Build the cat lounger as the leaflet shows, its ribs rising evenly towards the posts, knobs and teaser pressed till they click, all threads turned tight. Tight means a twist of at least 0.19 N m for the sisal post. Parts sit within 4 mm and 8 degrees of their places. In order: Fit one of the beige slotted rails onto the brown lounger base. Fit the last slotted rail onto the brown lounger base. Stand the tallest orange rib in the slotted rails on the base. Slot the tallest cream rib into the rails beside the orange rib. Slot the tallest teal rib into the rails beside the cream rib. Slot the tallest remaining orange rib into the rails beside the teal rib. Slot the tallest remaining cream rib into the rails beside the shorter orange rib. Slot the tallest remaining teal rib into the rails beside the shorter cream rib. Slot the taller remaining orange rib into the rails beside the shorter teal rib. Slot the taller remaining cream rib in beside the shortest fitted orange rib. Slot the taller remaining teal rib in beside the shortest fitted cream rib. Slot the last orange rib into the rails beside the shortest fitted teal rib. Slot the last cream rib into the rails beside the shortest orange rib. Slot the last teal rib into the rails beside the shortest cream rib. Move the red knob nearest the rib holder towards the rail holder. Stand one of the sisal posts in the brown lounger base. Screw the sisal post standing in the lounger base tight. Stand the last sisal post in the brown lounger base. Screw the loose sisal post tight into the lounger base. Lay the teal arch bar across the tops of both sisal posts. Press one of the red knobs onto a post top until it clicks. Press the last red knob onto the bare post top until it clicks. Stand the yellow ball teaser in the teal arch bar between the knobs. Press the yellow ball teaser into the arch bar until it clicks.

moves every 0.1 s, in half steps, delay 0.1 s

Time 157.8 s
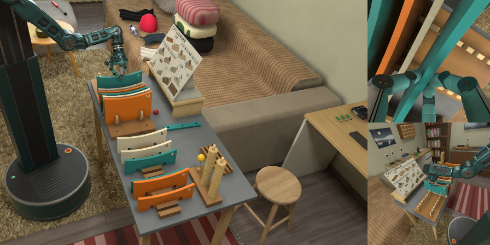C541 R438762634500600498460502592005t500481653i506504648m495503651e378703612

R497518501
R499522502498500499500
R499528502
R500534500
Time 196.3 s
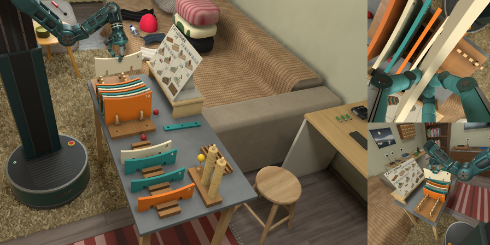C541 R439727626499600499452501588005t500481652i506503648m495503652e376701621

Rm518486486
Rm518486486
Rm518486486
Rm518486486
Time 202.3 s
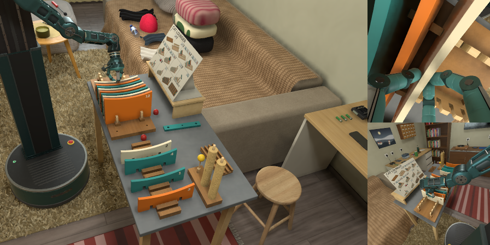C541 R431783650501600498461502592013t500478652i510506649m490506652e373698635

Rt500496501
R504502498t500496501m500500501
R505498496t500495501
R506490494
R503476495t500496502
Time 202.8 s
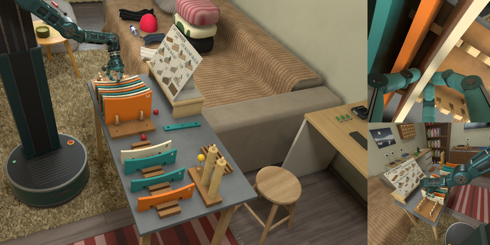C541 R431782650501600498461502592016t500476651i511506649m489506652e373699635

R502464497500500500500t500492502i507504502m492505500
R500460496t500494501i509505503m488507500
R501458491t500499500i509505503m490506500
R503450479t500503499m495503500
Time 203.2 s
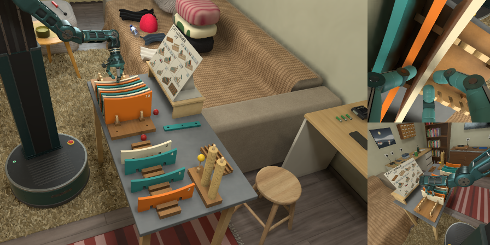C541 R432775649501600498461502592029t500469653i516509650m483510652e370702633

R504440465502498501500t500505499i503502501
R506430450t500505500
R506428443502498501500t500503500
R504432442
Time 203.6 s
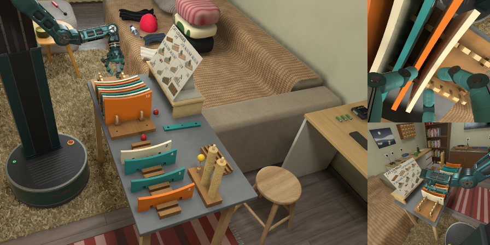C541 R432763643501600499460501592034t500473653i521512652m478513653e367706628

R502444450501498503500
R503460463
R503478479
R503492490
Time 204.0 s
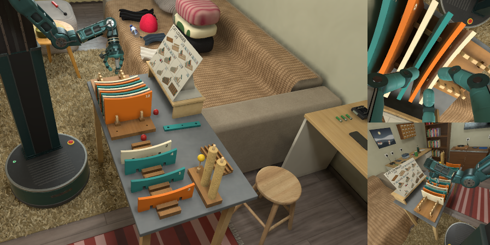C541 R433750632500600500459500591033t500474653i521512652m478513653e367707623

hold
hold
hold
B502500500
B507500500
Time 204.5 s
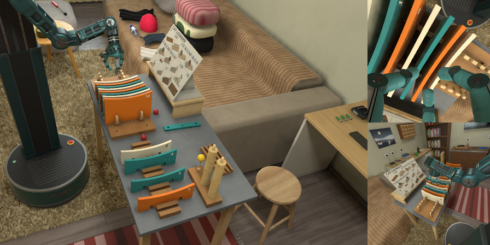C541 R433749631500600500459500591033t500474653i521512652m478513653e367707622

R500502500 B516500499
B526500498
B536500497
B544500496
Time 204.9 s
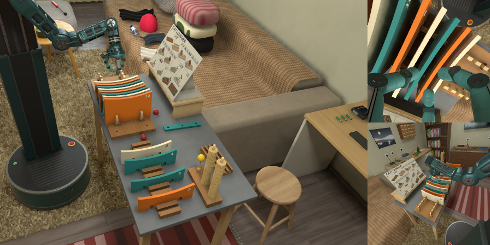C541 R436749627500600499459501591033t500474653i521512652m478513653e370707618

B551500496
B558500496
B563500496
B568500496
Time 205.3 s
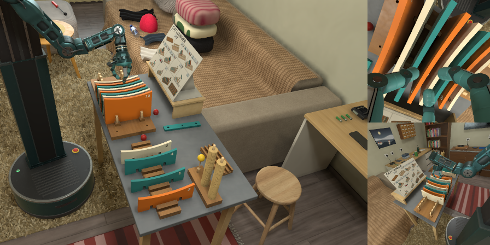C541 R448749609500600499460500592033t500474653i521512652m478513653e382707600

B571499496
B574499496
B574499497
B573500498
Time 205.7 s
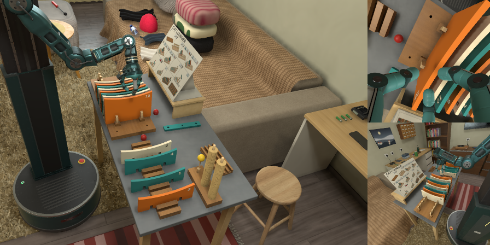C541 R464749583500600499461500592033t500474653i521512652m478513653e398707575

B572500497
B568500497
B563500496
B559500499
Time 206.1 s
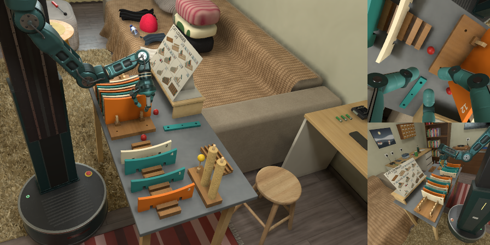C541 R482749555499600501463499593033t500474653i521512652m478513653e413708551

B552500497
B545499495
B536500498
B527500500
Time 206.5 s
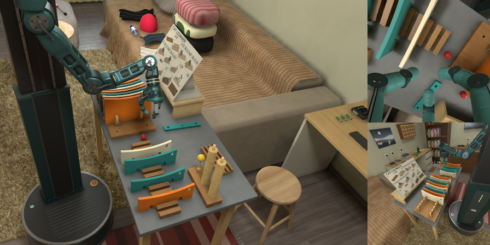C541 R491749540500600498463501593033t500474653i521512652m478513653e423709530

B516500502
B506500501
hold
hold
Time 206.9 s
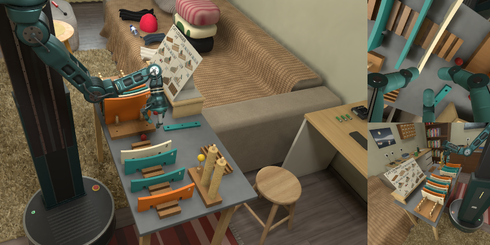C541 R497749530499600500463500593033t500474653i521512652m478513653e430707524

hold
hold
hold
hold
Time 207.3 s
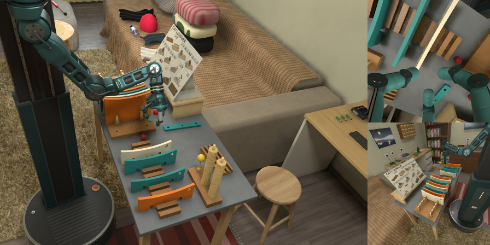C541 R495749530500600500463500593033t500474653i521512652m478513653e430707525

hold
hold
hold
hold
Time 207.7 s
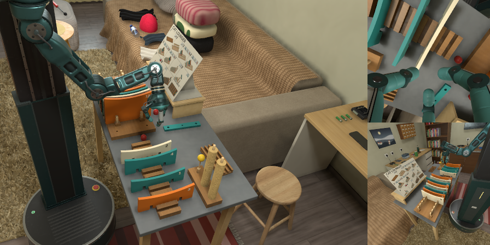C541 R496749532499600499463501593033t500474653i521512652m478513653e430707524

R497514485
R500532479
R499554467
R494570455500498500500
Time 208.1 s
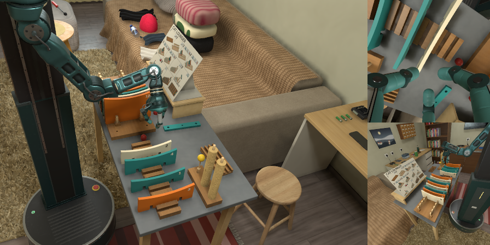C541 R496751529500600500463500593033t500474653i521512652m478513653e429708523

R490582443
R489588440
R491588444
R494582455
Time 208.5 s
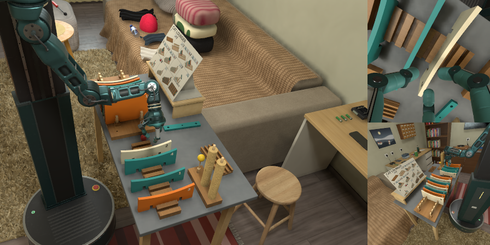C541 R494767519499600500462500593033t500474653i521512652m478513653e424711518

R497566470
R500546484
R503524490501498498500
R501510494
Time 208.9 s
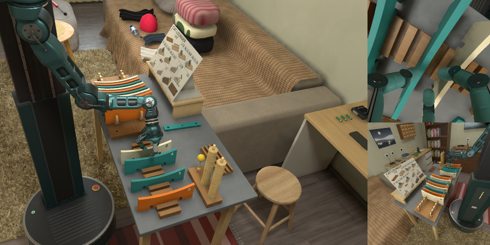C541 R493780512499600500462500593033t500474653i521512652m478513653e423712515

R499504497
hold
hold
hold
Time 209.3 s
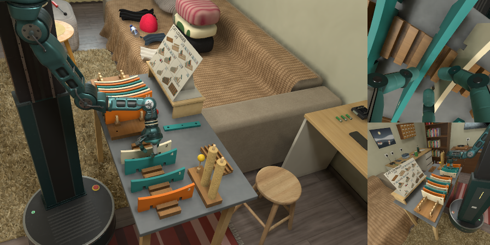C541 R493781511500600500461500592033t500474653i521512652m478513653e423712515

R503504499
R504504498
hold
hold
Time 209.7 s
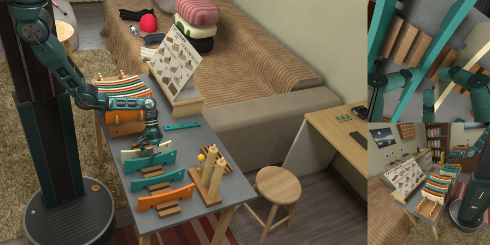C541 R493781512500600500461500592033t500474653i521512652m478513653e423712515

hold
R501514498
R501526498498502499500
R502534497
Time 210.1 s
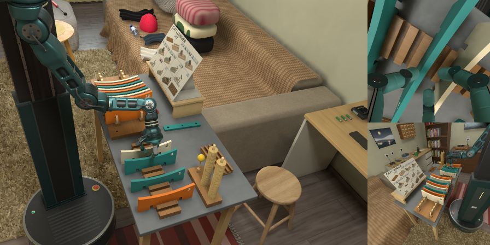C541 R493783511500600500462500592033t500474653i521512652m478513653e423712515

R504536498
R502534497
R501528498
hold
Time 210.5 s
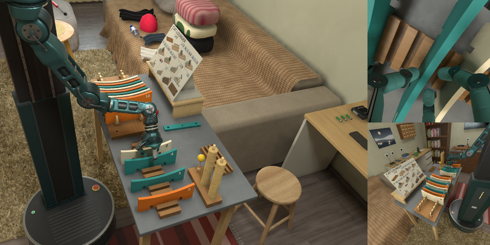C541 R493789511500600499462501593033t500474653i521512652m478513653e425711516

hold
R503504499
Rt500505500i496498500m504497500
hold
Rt500505500i496498500m505497500
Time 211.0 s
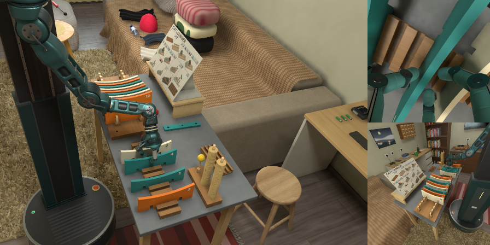C541 R493790511500600499462501593032t500476653i521512652m479512653e426711516

Rt500505500i496498500m505497500
Rt500505500i496498500m505497500
Rt500505500i496498500m505497500
Rt500500499i496497500m505497500
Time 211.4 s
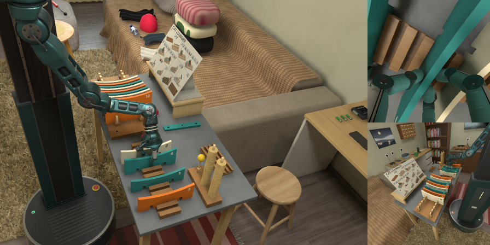C541 R493790511501600499462501593019t500482653i516509652m485509653e426711516

Rt500500499i499500500m506497499
Rm507496499
Ri501501500m506496499
Rm506496499
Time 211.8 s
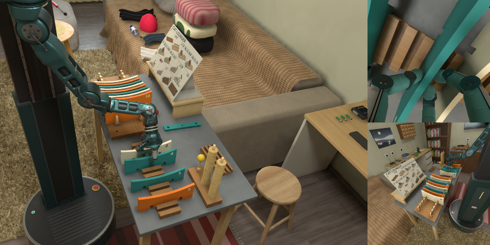C541 R493790511501600499462501593015t500481653i514508653m489507654e426711516

Ri498499499m504498498
Rt500510496i488493494m513493492
Rt500518491i479488487m522488484
Rt500523487i477486483m526485478
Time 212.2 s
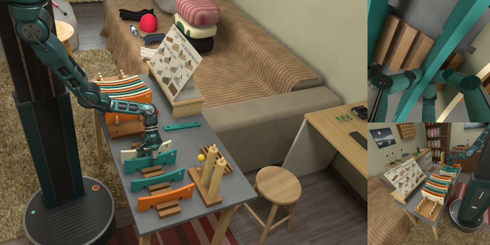C541 R493790511500600499462501593011t500480653i511506651m492505653e426711516

Rt500524487i483490488m523486481
Ri485491489
Ri485491489m522486482
Ri485491489m522486482
Ri485491489m522486482
Ri485491489m522486482
R503494499i485490489m521485482
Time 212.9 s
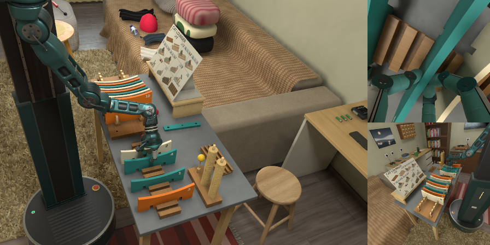C541 R493790511500600499462501593005t500481653i506504649m494503651e426711516

R503480499i486490489m521485482
R501466498i486490490m521485482
R501456498i486490490m521485482
R501446498i486490490m521484483
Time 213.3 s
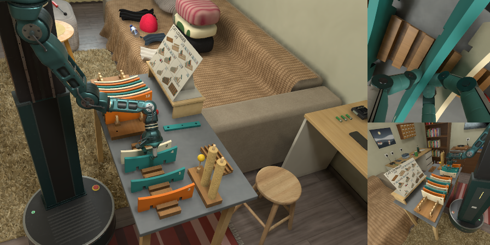C541 R493785511501600499462501593005t500481653i506504649m494503651e424712516

R503436499t500523488i482490487m523487481
R507424500
R513410498
R515400497499500502500
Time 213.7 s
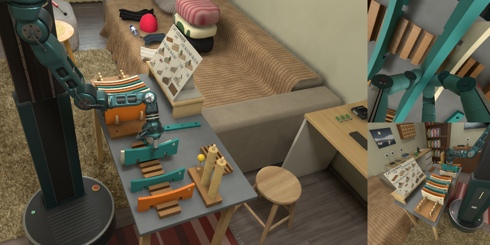C541 R494770511501600499462501593005t500481653i506503649m494503651e422713515

R517396498
R519398499
R520398498498500499500
R520400498
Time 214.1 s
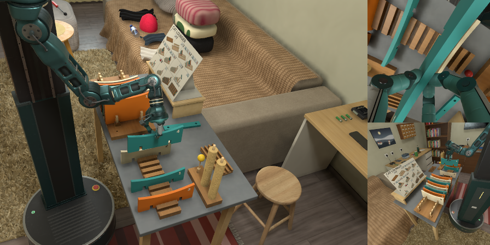C541 R497749511500600499462501593005t500481653i506503649m494503651e427710516

R517406498
R515422497499502502500
R511444497
R508468498
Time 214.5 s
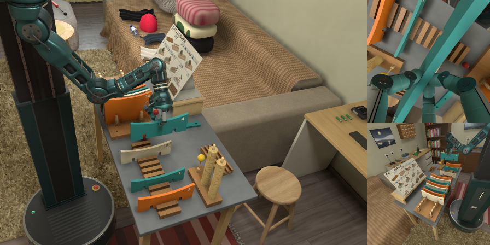C541 R500730511501600498463502593005t500481653i506503649m494503651e435705517

R504486498
R501498498
R501502498
hold
B500500496
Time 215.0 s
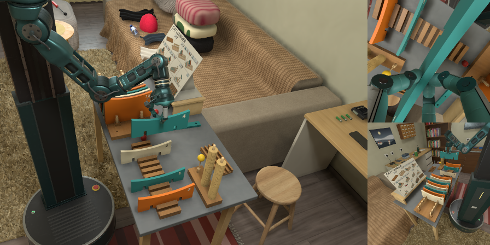C541 R501727511500600498463502593005t500481653i506503649m494503651e438703518

B500500483
B500500465
R500502496 B500500449
R500502493 B500500437
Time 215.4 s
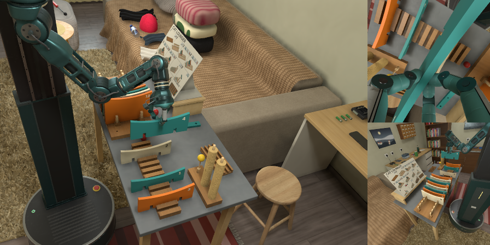C541 R500727506500600498467502595005t500481653i506503649m494503651e437703515

B500500431
B500500432
B500500439
B500500451
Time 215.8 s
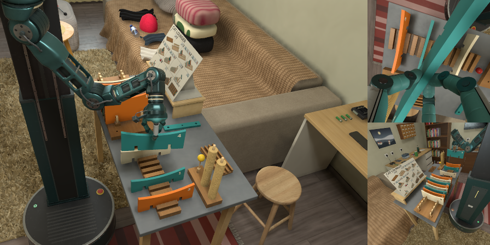C541 R494727483500600498486502599005t500481653i506503649m494503651e434703504

B500500467
hold
R502500501 B496500500
B489500508
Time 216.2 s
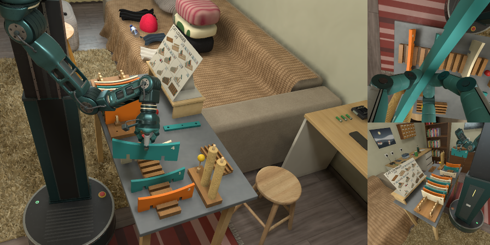C541 R489727471500600498496502600005t500481653i506503649m494503651e432703498

B480500513
R500500504 B471500518
R499500506498500499500 B462499522
B454499527
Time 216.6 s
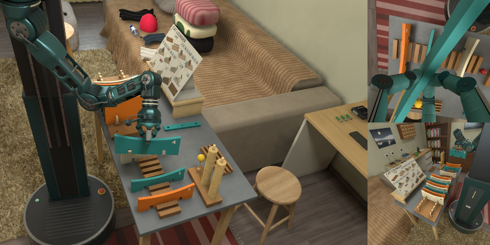C541 R490728481500600498492502600005t500481653i506503649m494503651e431703507

B449498532
R499500502 B444498536
B438497543
B434497541
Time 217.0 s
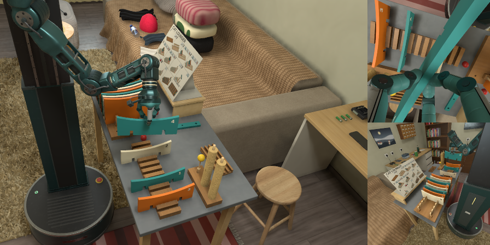C541 R488727512500600498484502599005t500481653i506503649m494503651e427703532

R496492511 B432497543
B428497544
B426496546
B424496547
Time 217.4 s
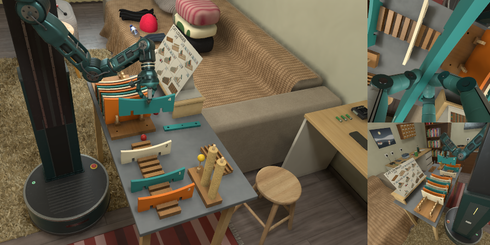C541 R482728550500600499471501596005t500481653i506503649m494503651e417704567

B423496547
B426497544
R516510468503500502500 B430497543
B434497542
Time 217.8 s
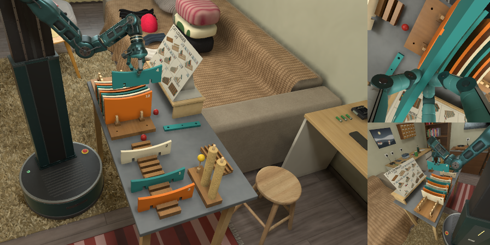C541 R465727600501600496458504591005t500481653i506503649m494503651e403703601

B437497540
B442497536
R493498512 B447498532
B453498528
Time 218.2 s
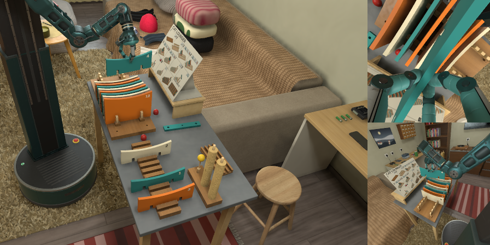C541 R450727632501600498448502585005t500481653i506503649m494503651e387703628

B461499523
B469499519
R503502490 B477499513
B484499509
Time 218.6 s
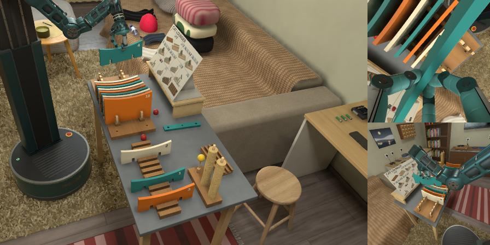C541 R438727654501600498442503581005t500481653i506503649m494503651e374703645

hold
hold
hold
hold
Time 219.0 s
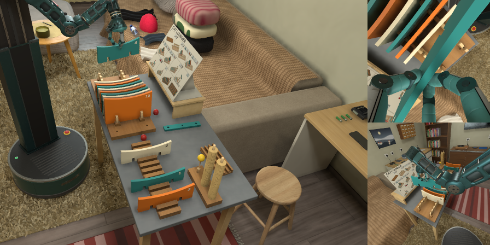C541 R434727659502600498441503581005t500481653i506503649m494503651e371703649

hold
hold
hold
hold
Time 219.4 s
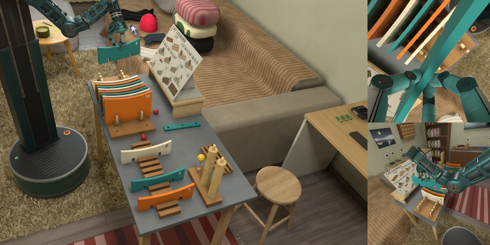C541 R435727658501600498441502580005t500481653i506503649m494503651e371703649

hold
hold
R497516498500504500500 B500500500
R490536501500508500500
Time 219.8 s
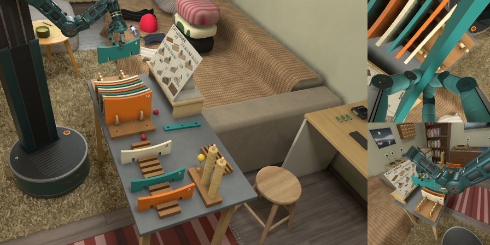C541 R435727658501600498441502580005t500481653i506503649m494503651e371703649

R485564503500512500500
R482584503500518500500
R478604501500522500500
R478610501501522498500
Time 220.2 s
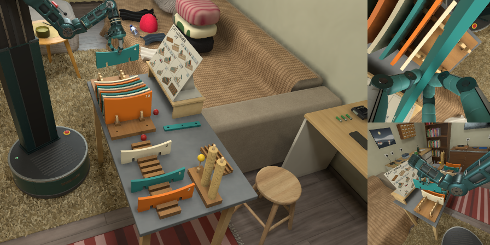C541 R432739659501600498448502585005t500481653i506503649m494503651e367706647

R481610501500518500500
R484602500500514500500
R490578501
R495554501501504498500
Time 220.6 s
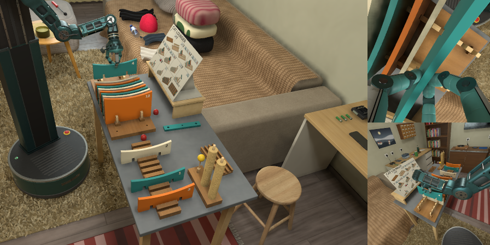C541 R428761659501600498459502591005t500481653i506503649m494503651e362709646

R500528500
hold
hold
hold
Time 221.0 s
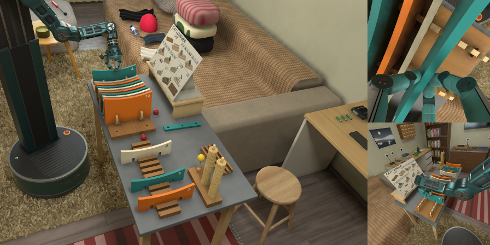C541 R427769659501600498461502592005t500481653i506503649m494503651e361710645

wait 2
R499500502
hold
R498500499
R498500499
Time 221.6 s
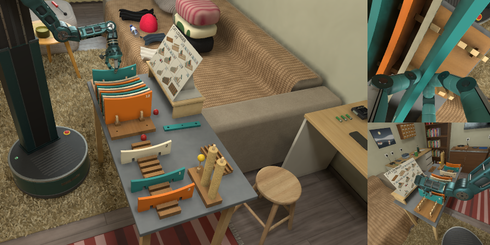C541 R427768659501600498461502592005t500481653i506503649m494503651e361710646

hold
hold
R502508501497500501500
R504514500496498500500
R504518500
